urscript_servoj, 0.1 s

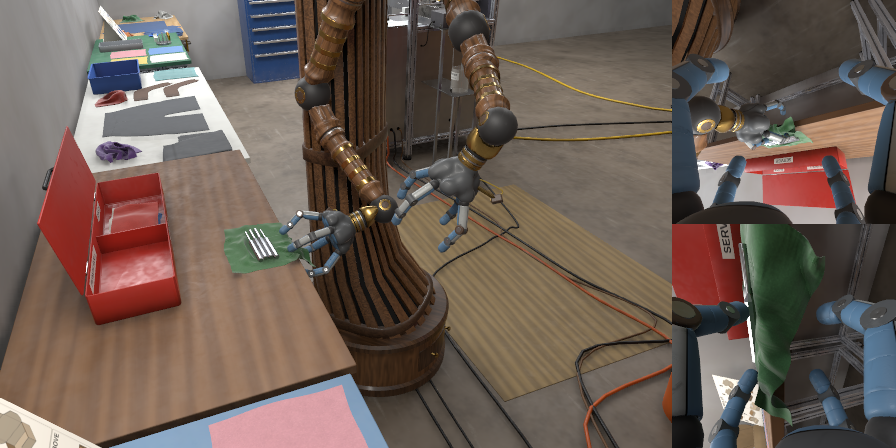R joints 9 -32 10 86 -59 -97 -5, -14 -540 828, -65 -71 -27, 65 -34 -68, 107, tips 0 -64 179, 62 0 179, 0 62 179, -62 0 179. L joints -52 55 -37 26 61 -82 -147, 331 -480 983, -50 -14 -86, 78 -51 -37, 160, tips 0 89 179, 90 0 179, 0 -90 179, -90 0 179. Torso joints 601. Base. Camera 654 -1505 1599, -42 75 -51, 88 47 -3
servoj([0.1580, -0.5570, 0.1816, 1.5013, -1.0241, -1.6964, -0.0908]) # right
rq_move(116) # right
set_thumb([0.000, -0.064, 0.179]) # right
set_index([0.062, 0.000, 0.179]) # right
set_middle([0.000, 0.062, 0.179]) # right
set_ring([-0.062, 0.000, 0.179]) # right
servoj([-0.9064, 0.9664, -0.6380, 0.4588, 1.0693, -1.4367, -2.5626]) # left
rq_move(47) # left
set_thumb([0.000, 0.089, 0.179]) # left
set_index([0.090, 0.000, 0.179]) # left
set_middle([0.000, -0.090, 0.179]) # left
set_ring([-0.090, 0.000, 0.179]) # left
set_torso([0.601])
set_base([0.000, 0.000, 0.0000])

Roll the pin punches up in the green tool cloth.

servoj([0.1517, -0.5687, 0.2094, 1.5060, -1.0215, -1.6713, -0.0982]) # right
rq_move(111) # right
set_thumb([0.000, -0.065, 0.179]) # right
set_index([0.065, 0.000, 0.179]) # right
set_middle([0.000, 0.065, 0.179]) # right
set_ring([-0.065, 0.000, 0.179]) # right
servoj([-0.9066, 0.9668, -0.6379, 0.4578, 1.0696, -1.4368, -2.5632]) # left
set_thumb([0.000, 0.090, 0.179]) # left
set_index([0.090, 0.000, 0.178]) # left
set_middle([0.000, -0.089, 0.178]) # left
set_ring([-0.090, 0.000, 0.178]) # left
set_base([0.000, 0.000, -0.0002])
